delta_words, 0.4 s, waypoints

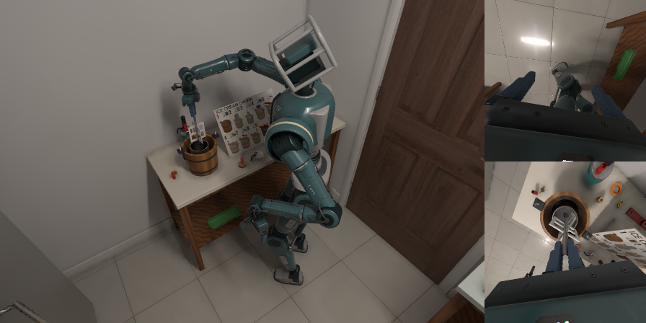R -296 812 1261, -1 100 -1, 19 1 98, 11. L 4 1187 799, -2 100 3, -46 -4 89, 110. Base. Camera 1939, -4 68 74, 100 6 0

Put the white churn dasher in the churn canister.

R left 5 down 92 cw 1 close 11 L right 0 B500500500
